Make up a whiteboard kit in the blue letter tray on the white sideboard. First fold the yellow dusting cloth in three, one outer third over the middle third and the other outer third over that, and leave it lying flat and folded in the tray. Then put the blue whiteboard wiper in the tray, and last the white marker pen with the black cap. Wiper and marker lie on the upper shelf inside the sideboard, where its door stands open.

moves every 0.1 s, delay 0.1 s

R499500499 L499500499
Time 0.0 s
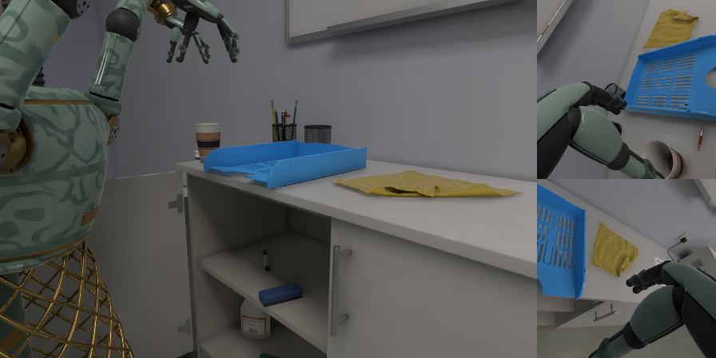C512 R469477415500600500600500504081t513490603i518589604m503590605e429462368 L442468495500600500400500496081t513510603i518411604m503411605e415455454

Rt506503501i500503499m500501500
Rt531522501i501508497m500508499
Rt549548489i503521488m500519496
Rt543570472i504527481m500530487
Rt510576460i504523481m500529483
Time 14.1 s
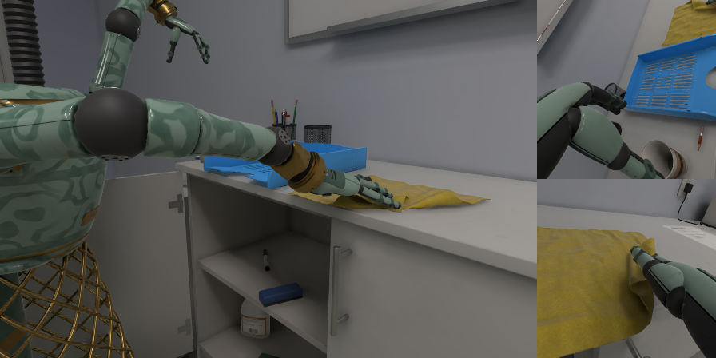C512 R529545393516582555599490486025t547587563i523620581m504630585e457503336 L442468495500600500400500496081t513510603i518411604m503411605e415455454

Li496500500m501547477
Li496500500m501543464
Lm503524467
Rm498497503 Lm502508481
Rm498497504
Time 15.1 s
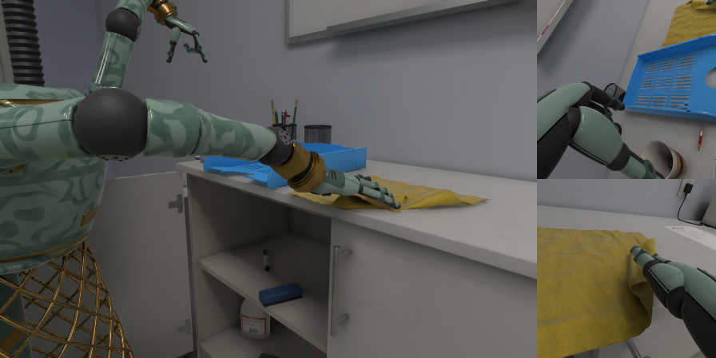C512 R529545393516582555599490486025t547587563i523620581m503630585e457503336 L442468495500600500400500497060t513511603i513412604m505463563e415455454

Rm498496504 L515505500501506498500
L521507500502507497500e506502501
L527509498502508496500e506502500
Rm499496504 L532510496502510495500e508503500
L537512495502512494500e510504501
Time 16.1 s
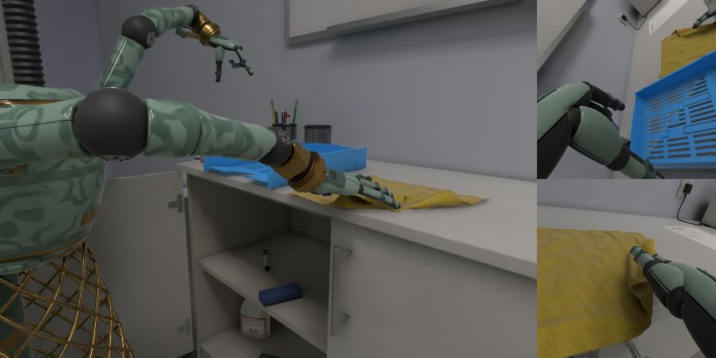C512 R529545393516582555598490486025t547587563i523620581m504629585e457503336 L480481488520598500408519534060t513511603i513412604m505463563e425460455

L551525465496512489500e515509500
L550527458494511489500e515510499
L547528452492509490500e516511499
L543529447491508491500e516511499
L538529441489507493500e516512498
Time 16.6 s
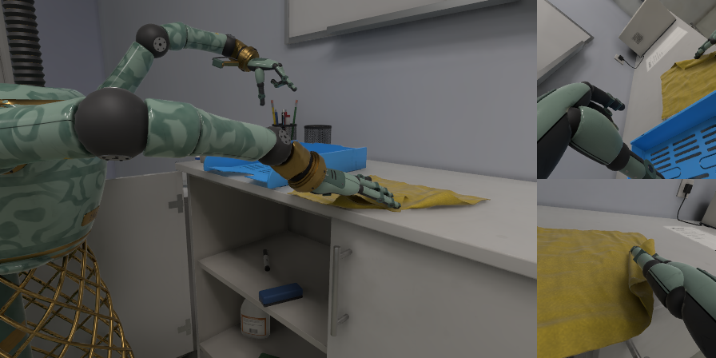C512 R529545393516582555598490486025t547587563i523620581m504629586e457503336 L508496466536592484422539548060t513511603i513412604m505463563e433465454

L531529437488506495500e516512498
L524528434488504496500e515513498
L518526433489503498500e515514497
L512523434490502499500e515514497
L509520437493501499500e514514498
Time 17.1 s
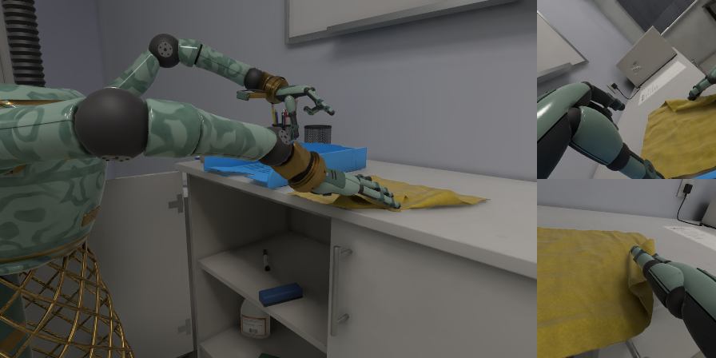C512 R529545393516582555598490486025t547587563i523620581m504629586e457503336 L523512427539583461429554544060t513511603i513412604m505463563e440470452

L507515444497499498500e514515499
Rm497497503 L506510454502497497500e513516500
L506507464505496497500e512516500
L505504473508495498500e512516500
L502502481510495500500e511516501
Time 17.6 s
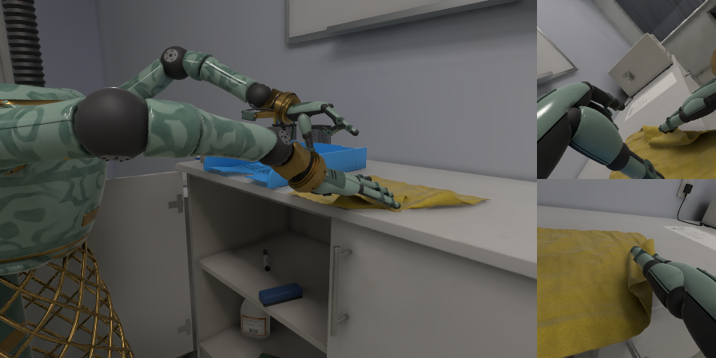C512 R529545393516582555599490486025t547587563i523620581m504629586e457503336 L528518404544583466429556543060t513511603i513412604m505463563e446477452

Rm497496503 L498501488510496503500e509516503
L495501494510496505500e509515503
L492502498510497508500e508514502
L490502502509498510500e507514502
L488503505507500511500e506514502
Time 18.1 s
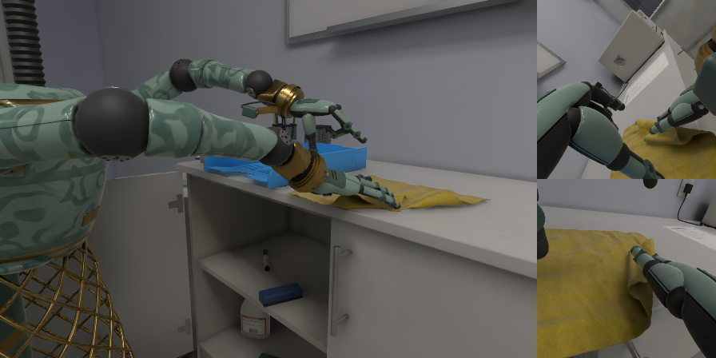C512 R529545393516582555599490486024t547587563i523620581m504628586e457503336 L526518400537592486421540547060t513511603i513412604m505463563e449484453

Rm496497503 L487503508506501512500e506513501
Rm496497504 L487503509506501512500e505512500
L486503509505501512500e505511499
L486504509504502511500e504510499
Rm497497503 L487504508503502510500e503508499
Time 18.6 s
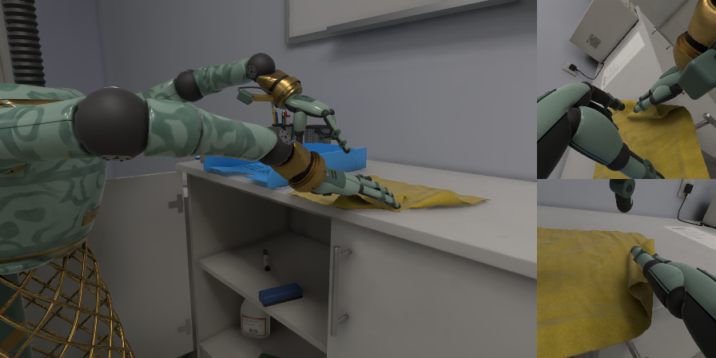C512 R529545393516582556599490486025t547587563i523620581m503629586e457503336 L519520405516599496416516552060t513511603i513412604m505463563e451489455

L489502507502502508500e503507499
L491502506501502507500
L493501504501502505500
L495501502501501503500
hold
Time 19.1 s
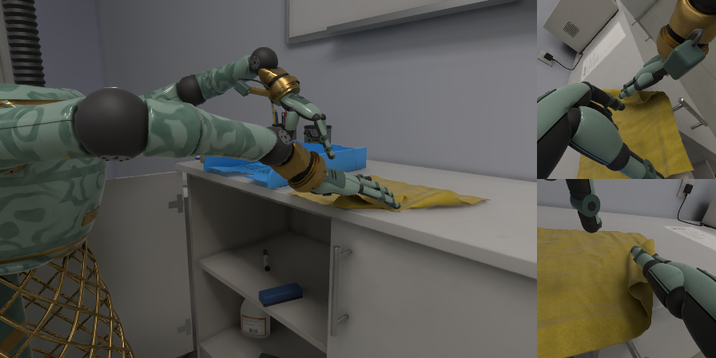C512 R529545393516582555599490486025t547587563i523620581m503628586e457503336 L515521408503600498417503556060t513511603i513412604m505463563e452490455

Rm497498503
L498500500
hold
hold
R498502500 L502509499t500493501i500508501
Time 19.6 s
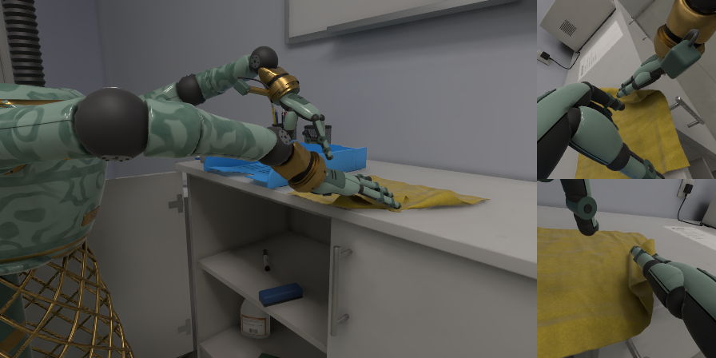C512 R529545393516582555599490486025t547587563i523620581m503629586e457503336 L514521408502600499417503555060t513511603i513412604m505463563e452490455

R498502500500500502500 L506517498500501500500t500488501i500512501
R498503500m497497502 L508519498t500487501i500512500
L508519498t500495501i500501500
R497503501501500502500 L507519497t500482500i500513500m500500498
Rm497496504 L505518498t500498500i500501500m500500499
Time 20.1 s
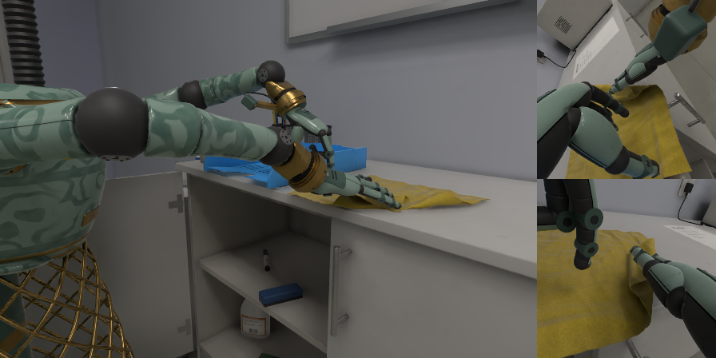C512 R529545393516582555599490486025t547587563i523620581m504630584e457503336 L518530407502600499417502556042t513498605i513423606m505463562e454495451

L503515499t501485499i501515499m500500499
L501513500t500505499i500494499m500500501
Rm496495506 L499512500t500495499i500504499
L498511500t499507499i499493499e502511500
R498500500m496494507 L498508500t500505500
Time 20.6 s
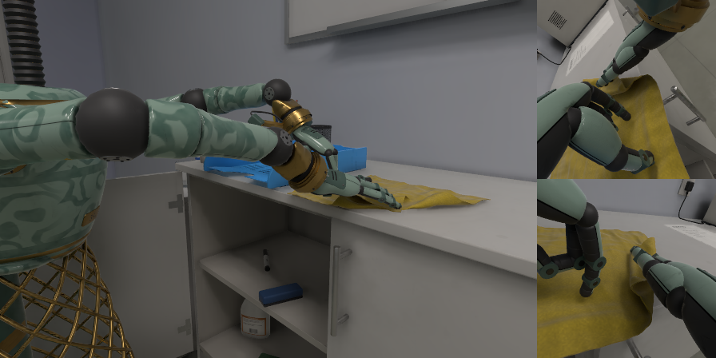C512 R529545393515582556599491486025t547587563i523620581m504630584e457503336 L520538406502600499417502556029t513489604i513432606m505463562e455499451

R498498500 L498507501
R497492498
R496489496 L498504501t500504500i500499500
R497495495 L499504500499500500500
R497504494m502503497 Lt500505500
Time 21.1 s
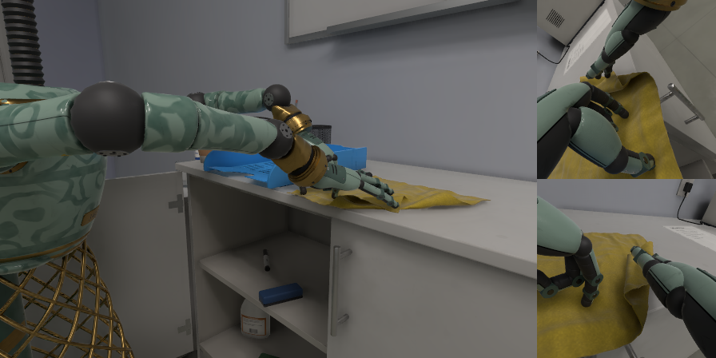C512 R528542392515582556599492486023t547587563i523620581m500625590e456501334 L520539406502600499417502556035t512493604i512427605m505463562e455500451

R498510496m503504496 L498504501t501505500
R498511498m503504496 L498504502
R497507495 L499504507
R496504491m499500500 L500504511
R496502490 L501504513
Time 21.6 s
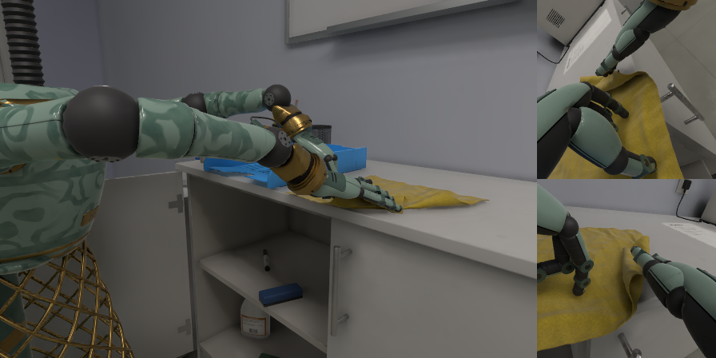C512 R528545389515581556599492486026t547587563i523620581m506630584e456503332 L520539408502600498417502556038t513496604i512427605m505463562e455500452

R496501490m497498502 L501504513
R497501495m496497503 L500504509
R498501499
Rm496497504 Lt498500501
Rm495496504
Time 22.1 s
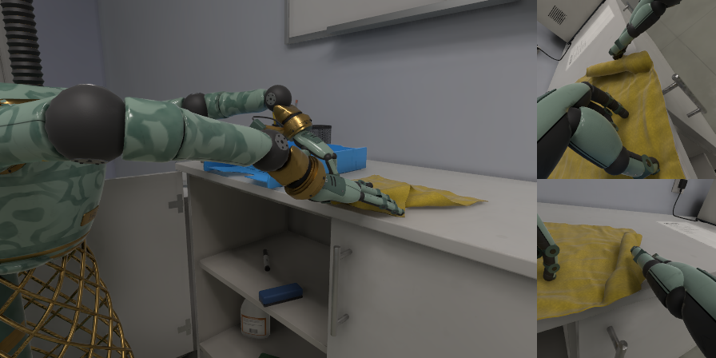C512 R527545385515581556599491486026t547587563i523620581m506630583e455503329 L521539411502600498417502556039t514497604i512427605m505463562e455501454

L500504502t497499500
Rm495496504 Lt497499500
Rm495496505 Lt498499500i500504500
Lt499492500i501511500m500500498
Rm495495505 Lt499486500i501515499m500500497
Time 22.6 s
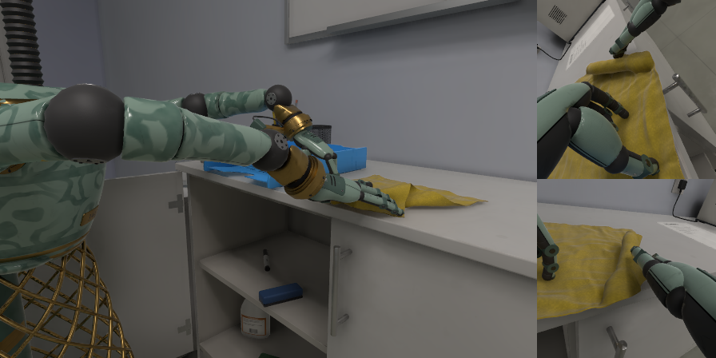C512 R527545385515581556599491486025t547587563i523620581m504630584e455503329 L521539411502600498417502556037t514497605i513431605m505463562e455501454

Rm495495505 L499504501t500487500i501511499
Rm495495505 Lt499497500i499493500m500501500
Lt500505500i499486501m500500503
hold
Rm495495506 Lt500507500
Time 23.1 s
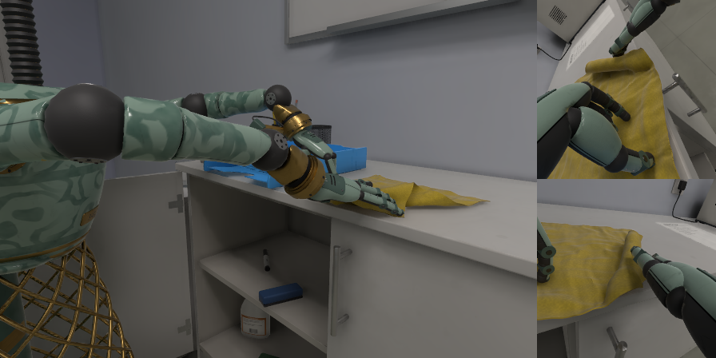C512 R527545385515581556599491486025t547587563i523620581m504629585e455503329 L521539412502600498417502556034t512492605i512427606m505464562e455501454

hold
Rm495495506 Lt500506499
Lt501505499
hold
Rm495494505
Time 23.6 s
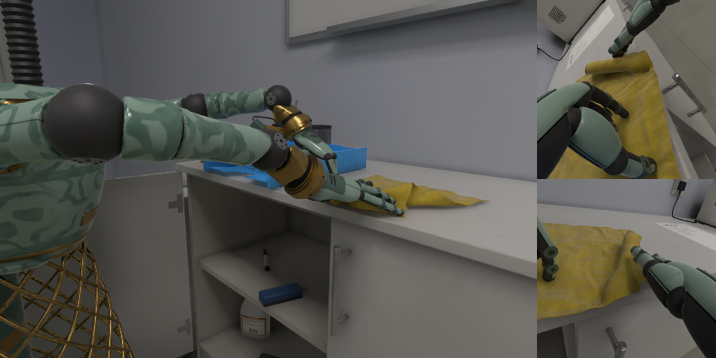C512 R527545385516581556599490486025t547587563i523620581m504629586e455503329 L521539412502600498417502556039t512497604i512427606m505463563e455501454

hold
R497503499500500503500 L501503503500499499500
R494502494499501503500 L502503507500497499500t501501501
R493501491499502503500e496502492 L503503509500495499500
R494501490499502504500 L504503509499495499500t499499501
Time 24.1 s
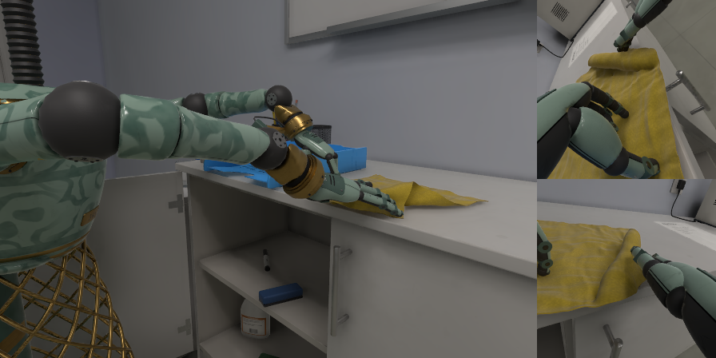C512 R526545383515582555599492485024t547587563i523620581m504628586e454502327 L522539414502600499415502552041t515498604i512427606m505463563e455500454

R494502490499502504500 L505503509499495499500
R494502490499502504500 L505504510500495500500t497497500
R496502493m495496505 L504504508t497496500
L502503504500499499500t497496500
R498503500500501502500m494496505 Lt497496500
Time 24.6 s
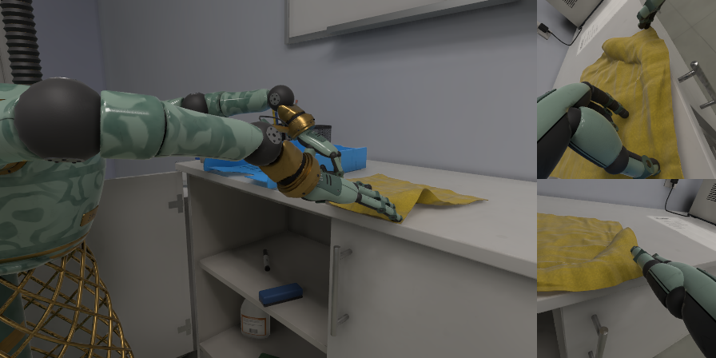C512 R524544378514584553598494484025t547587563i523620581m504629586e452502324 L524539417502600499412502547040t514497604i512427606m505463563e455501454

Lt497496500
R499503500m494496504 Lt497495500
Rm494497503
Rm494497503
Lt499496500
R497502498 L499502500t500496500
R493500493500501503500 L499499500
